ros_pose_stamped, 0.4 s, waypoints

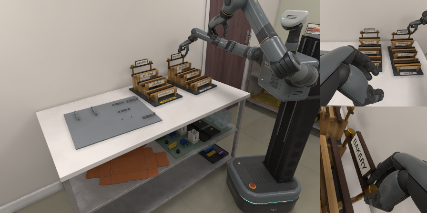R 512 -769 217, 4 -1 -100, 98 -22 4, 19, tips 18 29 123, 25 64 125, 6 66 125, -13 40 61. L 467 -4 522, -40 -34 -85, -76 64 10, 29, tips 17 -24 123, 26 -70 125, 6 -70 124, -15 -70 121. Base. Camera 885 1125 728, -7 -87 -48, -100 9 -3
right_pose: {position: {x: 0.5122, y: -0.7691, z: 0.2169}, orientation: {x: 0.780, y: 0.625, z: 0.012, w: 0.014}}
right_gripper: {position: 0.0192}
right_thumb: {thumb_x: 0.0175, thumb_y: 0.0289, thumb_z: 0.1233}
right_index: {index_x: 0.0250, index_y: 0.0635, index_z: 0.1245}
right_middle: {middle_x: 0.0056, middle_y: 0.0655, middle_z: 0.1246}
right_ring: {ring_x: -0.0132, ring_y: 0.0404, ring_z: 0.0614}
left_pose: {position: {x: 0.4669, y: -0.0037, z: 0.5219}, orientation: {x: 0.418, y: -0.866, z: 0.069, w: 0.265}}
left_gripper: {position: 0.0293}
left_thumb: {thumb_x: 0.0168, thumb_y: -0.0238, thumb_z: 0.1233}
left_index: {index_x: 0.0256, index_y: -0.0697, index_z: 0.1248}
left_middle: {middle_x: 0.0056, middle_y: -0.0697, middle_z: 0.1243}
left_ring: {ring_x: -0.0147, ring_y: -0.0703, ring_z: 0.1209}
base: {forward: 0.0000, left: 0.0000, turn_left: 0.000}

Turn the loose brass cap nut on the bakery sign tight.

right_pose: {position: {x: 0.5123, y: -0.7693, z: 0.2166}, orientation: {x: 0.781, y: 0.625, z: 0.010, w: 0.015}}
right_gripper: {position: 0.0299}
right_thumb: {thumb_x: 0.0176, thumb_y: 0.0239, thumb_z: 0.1233}
right_index: {index_x: 0.0261, index_y: 0.0707, index_z: 0.1246}
right_middle: {middle_x: 0.0056, middle_y: 0.0699, middle_z: 0.1246}
right_ring: {ring_x: -0.0132, ring_y: 0.0404, ring_z: 0.0656}
left_pose: {position: {x: 0.4667, y: -0.0034, z: 0.5221}, orientation: {x: 0.418, y: -0.866, z: 0.070, w: 0.265}}
left_gripper: {position: 0.0291}
left_thumb: {thumb_x: 0.0168, thumb_y: -0.0236, thumb_z: 0.1233}
left_index: {index_x: 0.0252, index_y: -0.0690, index_z: 0.1248}
left_ring: {ring_x: -0.0143, ring_y: -0.0707, ring_z: 0.1209}
